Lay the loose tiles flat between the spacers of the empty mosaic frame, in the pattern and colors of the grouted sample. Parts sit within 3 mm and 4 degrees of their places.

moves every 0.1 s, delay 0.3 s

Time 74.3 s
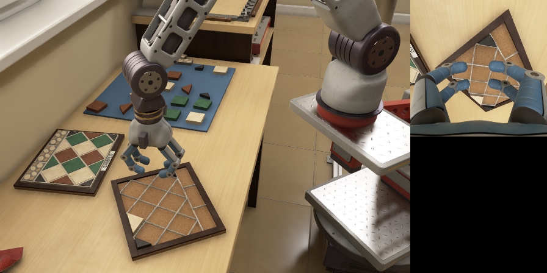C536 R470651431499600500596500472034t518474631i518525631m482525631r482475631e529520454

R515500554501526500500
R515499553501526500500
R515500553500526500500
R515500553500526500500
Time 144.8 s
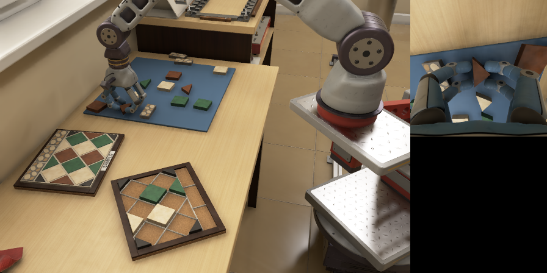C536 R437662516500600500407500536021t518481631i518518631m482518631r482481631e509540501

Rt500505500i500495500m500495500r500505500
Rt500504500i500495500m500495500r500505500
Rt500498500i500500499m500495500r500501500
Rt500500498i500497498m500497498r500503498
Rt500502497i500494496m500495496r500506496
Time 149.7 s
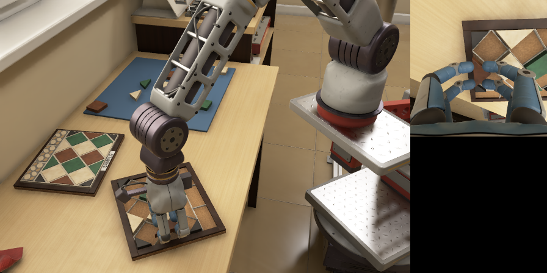C536 R480657389500600500465500594013t518485630i518514631m482513630r482486630e533529431

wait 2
R500502500500501500500t500501500m500495497
R501506500500502500500
R501508500
R500507500
R500507500
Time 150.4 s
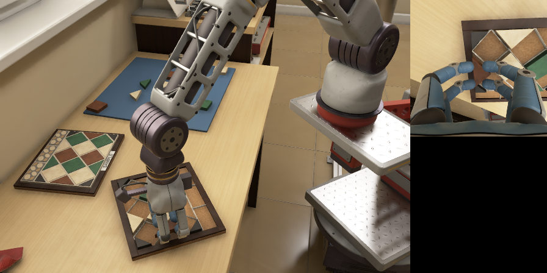C536 R480657389500600500466500594013t518485630i518514631m482513630r482486630e533529431

R500507500
R500506500
R500504500
hold
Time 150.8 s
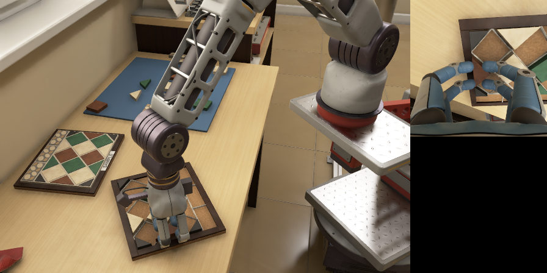C536 R480660389500600500467500594013t518485631i518514631m482513630r482486630e532531430

hold
R500502501i500498499m500497498r500503499
Rt500501500i500499500m500499500r500501500
Rt500499500i500501500m500501500r500500501
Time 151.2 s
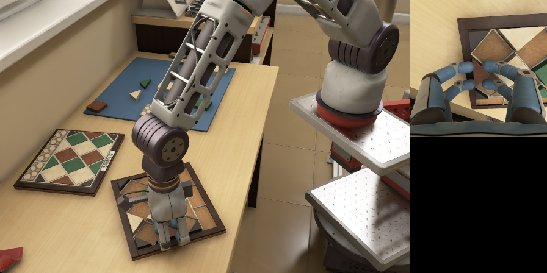C536 R480662388500600500467500594013t518485631i518514631m482513630r482486630e532532430

R500500500r500499500
R500495501t500498500i500502500m500501500
R500489503501501500500t500498500m500502500r500498500
R498482508500504500500t500497500i500504500m500505500r500496500
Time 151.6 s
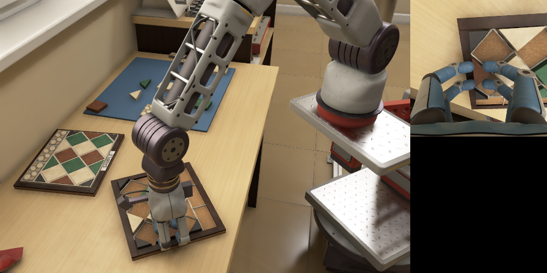C536 R480662389500600500467500594013t518485630i518514631m482513630r482486630e532532430

R496478515500508500500t500494500i500507500m500508500r500493501
R494480527500512500500t500493500i500509500m500509500r500491501
R493485537500515500500
R491492545500517500500t500497500
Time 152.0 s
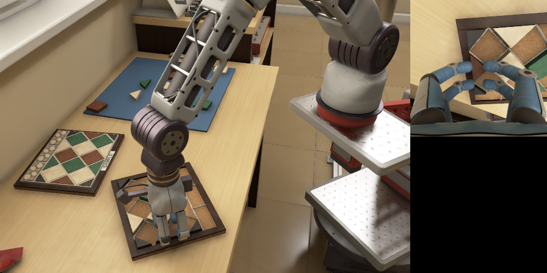C536 R480658390500600500469500595018t518482631i518516631m482516630r482484630e533529432

R491497547501517500500
R491499549501517500500
R491499549500517500500
R490500549500517500500
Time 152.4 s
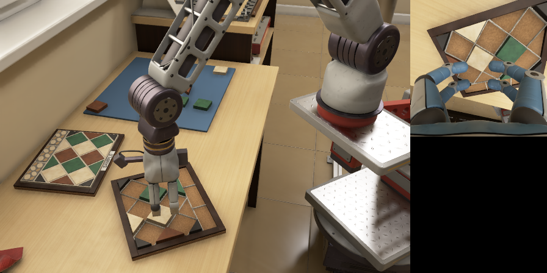C536 R477651403500600499487500599032t518476630i518524631m482524630r482476631e533522442

R490501548501517500500
R490500548501517500500
R491500549500517500500
R491500549500517500500
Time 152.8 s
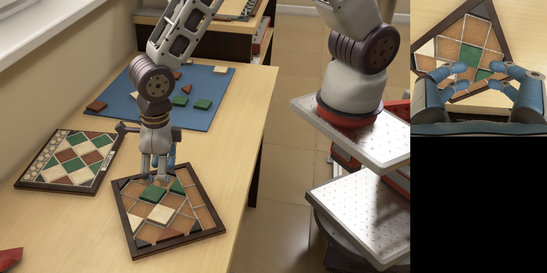C536 R473651426500600499516501599034t518475631i518525631m482525630r482475631e531519453

R491500549501517500500
R490500549501517500500
R490500548501517500500
R490500548501517500500
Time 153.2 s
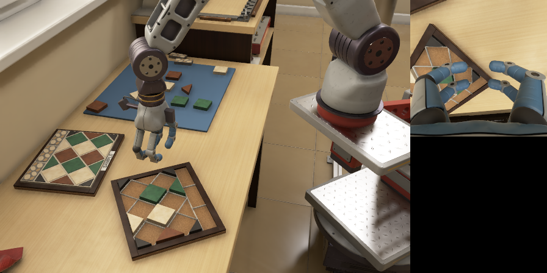C536 R468651448500600499541501591034t518475631i518525631m482525630r482475631e529517464

R491500548500517500500
R491500549500517500500
R490500549501517500500
R490500549501517500500
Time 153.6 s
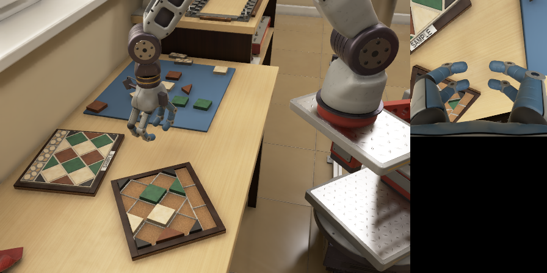C536 R464651469500600500563500578034t518475631i518525631m482525630r482475631e527517475

R490500548501517500500
R490500548501517500500
R491500549500517500500
R490500549500517500500
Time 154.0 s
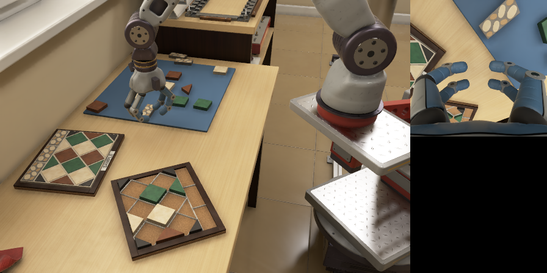C536 R460651490500600500581500559034t518475631i518525631m482525630r482475631e524519487

R490500548501517500500
R490500548501516500500
R491500549500517500500
R490500549500517501500
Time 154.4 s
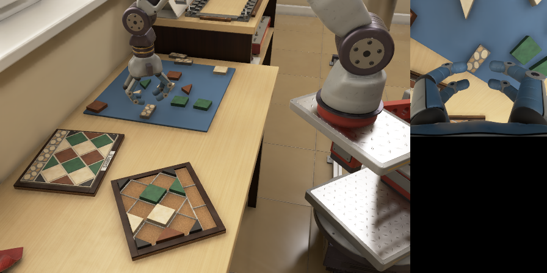C536 R456651512500600499593500537034t518475631i518525631m482525630r482475631e522522498

R490501548501517500500
R491503547501517500500
R491506544501517500500
R493509536501516500500
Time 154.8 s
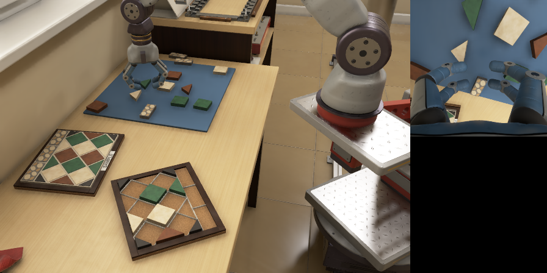C536 R452651533500600499599500512034t518475631i518525631m482525630r482475631e520527509

R495512526500514500500
R497512515500510501500
R498509506501506501500
R499505501
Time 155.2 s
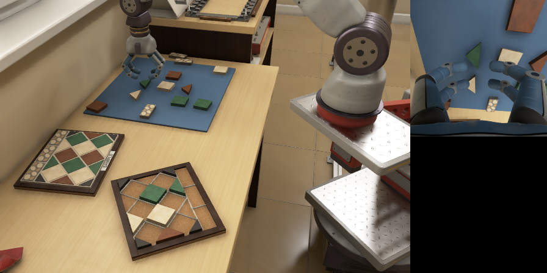C536 R449653551501600500599499487034t518475631i518525631m482525630r482475631e518535519

R500502500
hold
hold
hold
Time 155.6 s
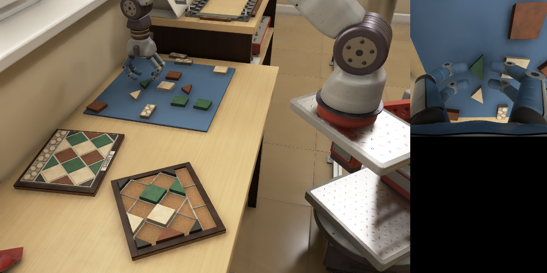C536 R448657555500600500597500476034t518475631i518525631m482525630r482475631e516538522

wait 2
R500504499t500505500i500496500m500497500r500504500
R500508499t500506500i500495500m500495500r500505500
R500511499500499500500i500495500r500505500
R500510500t500500499i500498499m500498500r500502499
R500508500t500501499i500495498m500496499r500505498
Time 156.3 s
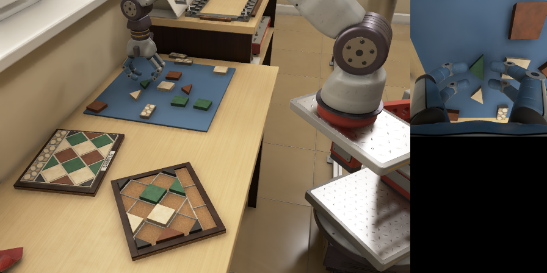C536 R448658555500600500597500477032t518476631i518524631m482524630r482475631e516539522

R500505500t500500501i500499500m500499500r500501500
Rt500499501i500499500m500499500r500501500
Rt500502499i500496499m500495499r500504499
Rt500501500i500501501m500500501r500500501
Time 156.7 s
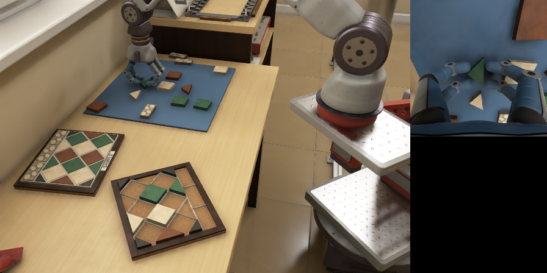C536 R448662555500600500597500477023t518480630i518519630m482520630r482480630e515541522

Rr500499501
Rt500501501i500500501m500500501r500500501
Rt500505500i500495500m500495500r500505500
Rt500505500
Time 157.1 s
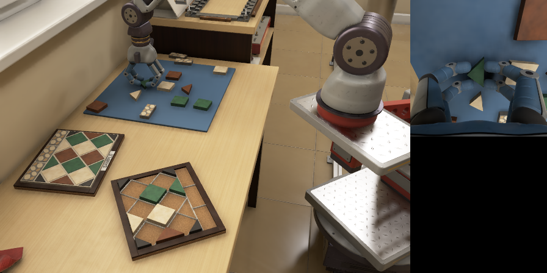C536 R448662555500600500597500477020t518481630i518517630m482517630r482483630e515541522

Rt500505500i500495500m500495500r500505500
Rt500501500i500498500m500498500r500501500
Rt500500498i500497498m500497498r500503498
Rt500502497i500494496m500494496r500506496
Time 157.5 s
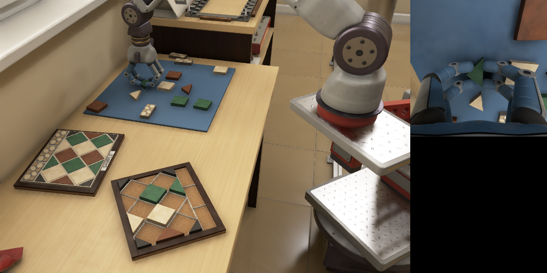C536 R448662555500600500597500477013t518485631i518514631m482514631r482486631e515541522

Ri500495497m500495497
Rt500501499i500498499m500497499r500504498
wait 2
R500498500
R500495500
R500491499
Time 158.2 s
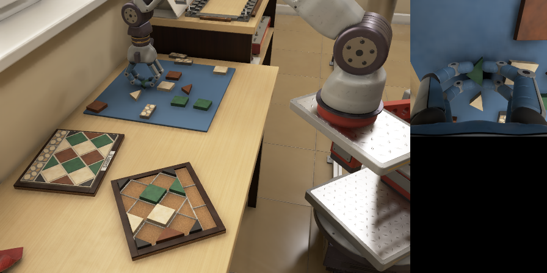C536 R448662555500600500597500477013t518485630i518513630m482513630r482485631e515541522

R500487497
R501482491500495499500
R501480483499489499500
R501483471499482500500
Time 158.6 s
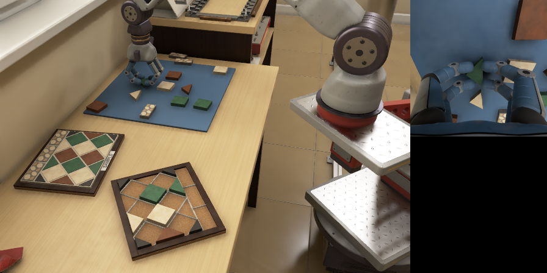C536 R448660555500600500597500477013t518485630i518513630m482513630r482486631e515540522

R502487462500476500500
R502493454500469500500
R502497450500463500500
R503499449500460500500i500498500r500505497
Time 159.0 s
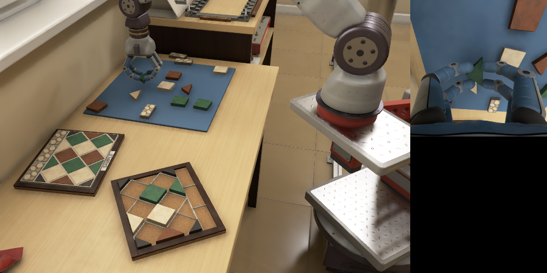C536 R448653548500600500600500493013t518485630i518513630m482513630r482486631e518534517

R503500449499460500500t500502499m500496498r500506496
R503500449499461500500i500497499
R502500449499461500500
R502500449500460500500
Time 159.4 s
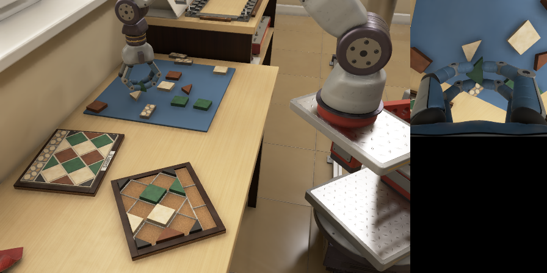C536 R449651527500600501590500544013t518485630i518513630m482513630r482486631e519528506

R502500449500460500500
R503500449499461499500
R503500450499461499500
R503500449499460500500
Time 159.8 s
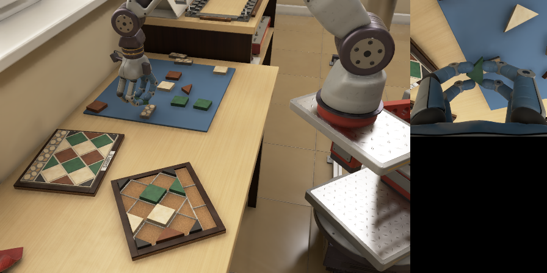C536 R450651504500600501550500587012t518485630i518513631m482513630r482486630e519524494

R503500449499460500500
R502500449499461500500
R502500449499461500500
R502500449500461500500
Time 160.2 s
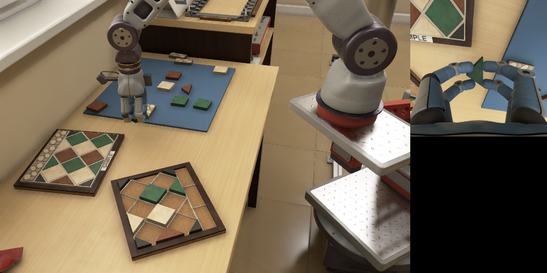C536 R451651482500600500492500600012t518485630i518513631m482513630r482486630e520523482

R502500449500460500500
R503500449499460500500
R503500449499461500500
R502500449499461500500
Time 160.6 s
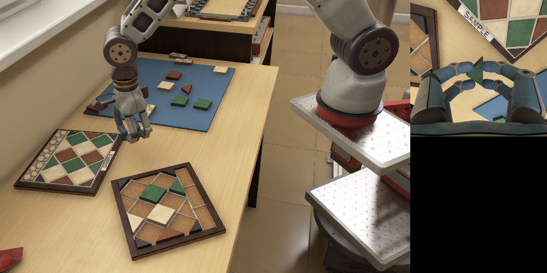C536 R452651460500600501438499578012t518485630i518513631m482513630r482486630e520524470

R502500450499461499500
R502502452500462500500
R502505455500465500500
R502508463499472500500
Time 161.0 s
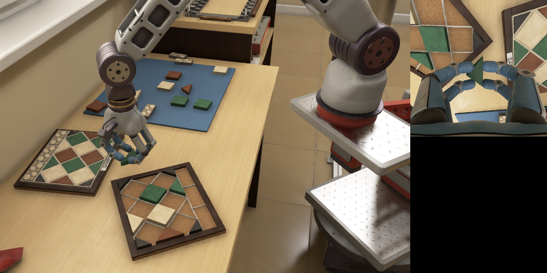C536 R453651437500600500404500529012t518485630i518513631m482513630r482486630e521526459

R501511473499479500500
R501512485499486500500t500501500
R500509493500492500500i500498498m500497498r500505497
R500505498500497500500
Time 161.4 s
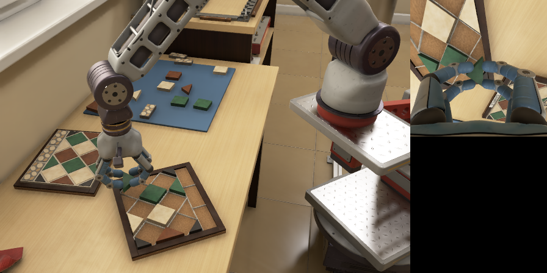C536 R454653418500600500402500479012t518485630i518513631m482513630r482486630e521531448

hold
Ri500498499
hold
hold
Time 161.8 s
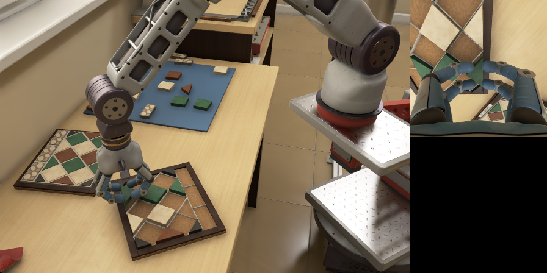C536 R454657414500600500406500465012t518485630i518514630m482513630r482486630e520534445

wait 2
R500504500500499500500
R500508500
R500510500
R500510500
R500508500
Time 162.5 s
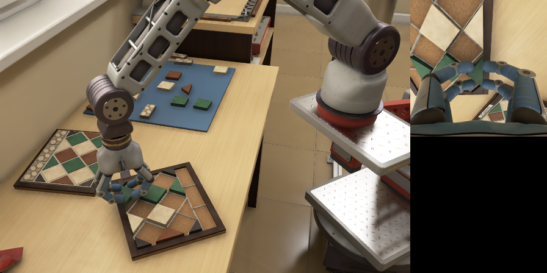C536 R454657414500600500406500465013t518485630i518514630m482514630r482486630e520534445

R500505500
hold
hold
hold
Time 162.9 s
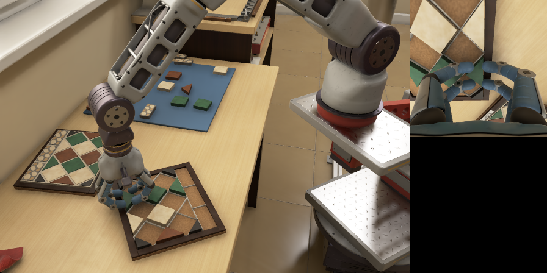C536 R454661414500600500407500464013t518485630i518514630m482513630r482486630e518536445

hold
R500501500i500499499m500498499r500502499
Rt500499500i500499500m500499500r500500501
Ri500501500m500501500r500499500
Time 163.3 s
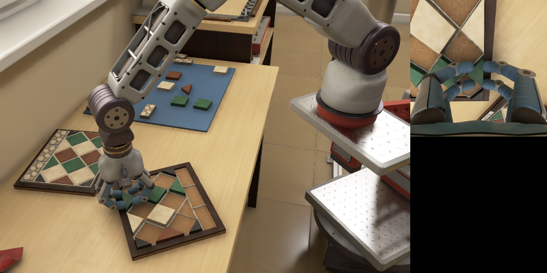C536 R454662414500600500407500464013t518485630i518514630m482514630r482486630e518537445

R501498500t500499500
R500493501t500499500i500502500m500502500r500498499
R500488503t500497500i500504500m500504500r500496500
R499482508500502500500t500494500i500507500m500507500r500493500
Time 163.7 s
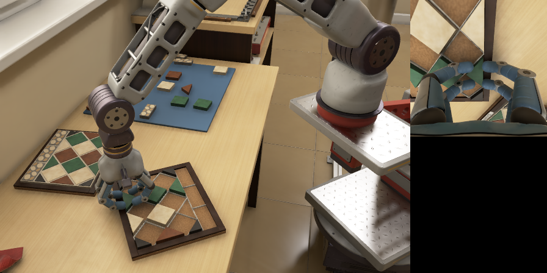C536 R454662414500600500407500464014t518484630i518514630m482514630r482486630e518537445

R498479516500504500500t500491501i500509500m500509500r500491500
R497481528500505500500t500494501
R496486538500505500500t500497500
R495492544500505500500r500498501
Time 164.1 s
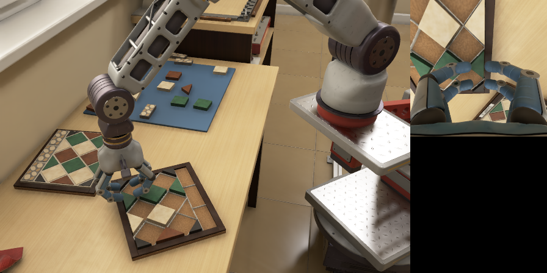C536 R454656417500600500406500466023t518480630i518519630m482519630r482481630e520534446

R495497546500505500500
R495499546500505500500
R496500547500505500500
R496500547501505500500
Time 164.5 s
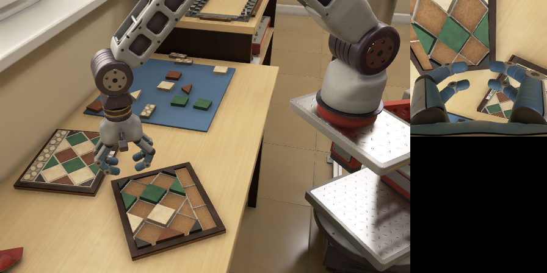C536 R452651433500600500404500473033t518475630i518525630m482524630r482475630e521528455

R495500547501505500500
R495500546500504500500
R495500547500504500500
R495500547500505500500
